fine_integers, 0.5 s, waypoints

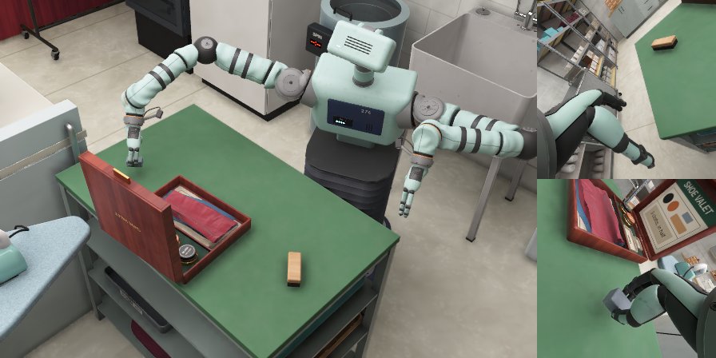R 494 -635 862, 5 -11 -99, 93 36 0, 22, tips 13 22 104, 17 57 105, 3 57 105. L 440 226 937, -1 0 -100, -100 0 1, 81, tips 13 11 103, 18 -89 104, 3 -90 105. Base. Camera 1726 218 2100, -71 -23 -67, -34 94 4
49427,-63483,86157,17225,25024,-1024,2222,1293,2209,10429,1737,5687,10488,292,5694,10521,43970,22642,93703,22152,-22209,-114,8060,1259,1066,10305,1759,-8903,10425,341,-8979,10524,0,0,0

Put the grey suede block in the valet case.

57319,-59026,89516,19999,23050,-1198,752,1395,3761,9972,1703,4639,10207,325,5066,10327,44003,22657,93678,22141,-22200,-108,8025,1268,1046,10287,1751,-8931,10375,347,-8996,10521,-3,-3,-3
